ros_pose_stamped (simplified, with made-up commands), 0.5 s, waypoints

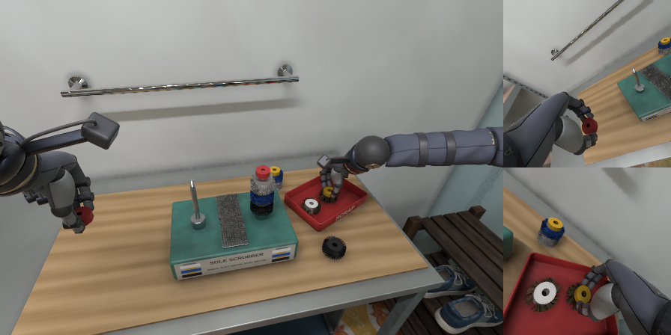R 635 -128 53, 0 0 -100, 100 -10 0, 29, tips 15 24 125, 24 69 125, 6 68 126, -10 41 66, -22 39 59. L 467 430 284, 0 0 -100, -100 -6 0, 25, tips 15 -26 124, 24 -66 126, 6 -66 125, -10 -43 56, -22 -42 51. Base. Camera 131 268 576, 77 -23 -60, -29 -96 0
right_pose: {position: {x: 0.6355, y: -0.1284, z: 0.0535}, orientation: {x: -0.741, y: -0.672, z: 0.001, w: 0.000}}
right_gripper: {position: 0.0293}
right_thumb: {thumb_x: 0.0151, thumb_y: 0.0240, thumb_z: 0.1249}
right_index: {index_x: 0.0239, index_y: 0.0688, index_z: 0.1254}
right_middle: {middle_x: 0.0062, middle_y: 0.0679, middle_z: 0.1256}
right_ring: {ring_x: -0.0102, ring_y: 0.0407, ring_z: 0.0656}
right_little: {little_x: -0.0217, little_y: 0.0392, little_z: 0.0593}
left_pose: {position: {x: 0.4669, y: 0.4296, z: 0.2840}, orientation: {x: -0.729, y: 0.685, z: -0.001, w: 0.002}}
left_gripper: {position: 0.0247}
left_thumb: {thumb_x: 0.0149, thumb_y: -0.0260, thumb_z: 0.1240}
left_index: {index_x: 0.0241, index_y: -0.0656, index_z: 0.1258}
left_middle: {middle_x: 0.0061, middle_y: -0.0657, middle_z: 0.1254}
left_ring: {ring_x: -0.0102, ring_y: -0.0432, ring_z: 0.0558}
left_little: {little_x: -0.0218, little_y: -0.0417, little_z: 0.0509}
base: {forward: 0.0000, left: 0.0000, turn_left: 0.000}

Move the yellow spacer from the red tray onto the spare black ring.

right_pose: {position: {x: 0.6354, y: -0.1282, z: 0.0535}, orientation: {x: -0.741, y: -0.672, z: 0.002, w: 0.000}}
right_gripper: {position: 0.0129}
right_thumb: {thumb_x: 0.0161, thumb_y: 0.0342, thumb_z: 0.1225}
right_index: {index_x: 0.0230, index_y: 0.0634, index_z: 0.1246}
right_middle: {middle_x: 0.0062, middle_y: 0.0630, middle_z: 0.1237}
right_ring: {ring_x: -0.0102, ring_y: 0.0408, ring_z: 0.0626}
right_little: {little_x: -0.0207, little_y: 0.0392, little_z: 0.0573}
left_pose: {position: {x: 0.4673, y: 0.4301, z: 0.2836}, orientation: {x: -0.733, y: 0.680, z: -0.001, w: 0.003}}
left_gripper: {position: 0.0101}
left_thumb: {thumb_x: 0.0174, thumb_y: -0.0402, thumb_z: 0.1200}
left_index: {index_x: 0.0227, index_y: -0.0590, index_z: 0.1241}
left_middle: {middle_x: 0.0059, middle_y: -0.0589, middle_z: 0.1230}
left_ring: {ring_x: -0.0106, ring_y: -0.0428, ring_z: 0.0553}
left_little: {little_x: -0.0214, little_y: -0.0416, little_z: 0.0508}
base: {forward: -0.0002, left: 0.0000, turn_left: 0.000}
